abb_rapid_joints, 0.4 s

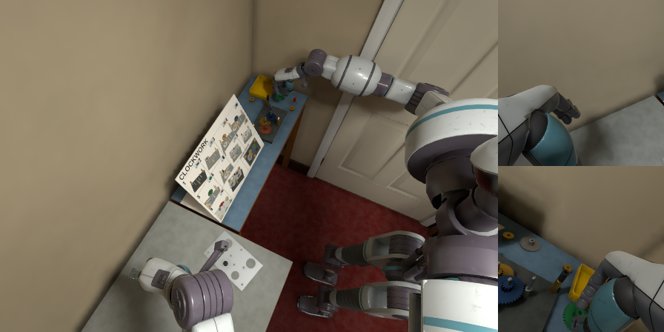R joints -11 54 23 99 52 -55 8, 504 -690 879, 2 0 -100, 97 -22 1, 2, tips 21 42 153, 24 73 155, 9 56 79. L joints 82 66 -67 129 55 -80 61, 595 248 1149, 0 0 -100, -100 0 0, 119, tips 21 14 152, 30 -130 154, 6 -130 154. Torso joints 553. Base. Camera 403 280 1897, 12 -47 -88, -96 -28 2
T_ROB_R: MoveAbsJ [-11.2,53.7,23.5,98.6,52.1,-54.7,7.9], vmax, fine, tool0;
T_ROB_R: g_MoveTo 2.1;
T_ROB_R: Set_thumb [21.3,42.0,153.0];
T_ROB_R: Set_index [24.0,73.3,154.6];
T_ROB_R: Set_middle [8.6,55.7,78.6];
T_ROB_L: MoveAbsJ [81.5,65.8,-67.3,128.5,54.9,-80.5,61.2], vmax, fine, tool0;
T_ROB_L: g_MoveTo 119.0;
T_ROB_L: Set_thumb [21.4,13.6,151.9];
T_ROB_L: Set_index [29.9,-129.7,153.6];
T_ROB_L: Set_middle [5.8,-130.2,154.5];
Set_torso [552.6];
Set_base [0.0,0.0,0.0];

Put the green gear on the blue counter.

T_ROB_R: MoveAbsJ [-9.5,51.3,19.5,93.9,50.5,-49.9,5.4], vmax, fine, tool0;
T_ROB_R: g_MoveTo 0.0;
T_ROB_R: Set_thumb [22.5,52.0,150.9];
T_ROB_R: Set_index [25.0,65.2,152.2];
T_ROB_R: Set_middle [8.6,55.7,78.5];
T_ROB_L: Set_thumb [21.4,13.5,151.9];
T_ROB_L: Set_index [29.9,-129.6,153.6];
T_ROB_L: Set_middle [5.8,-130.1,154.5];
Set_base [0.0,0.2,0.0];
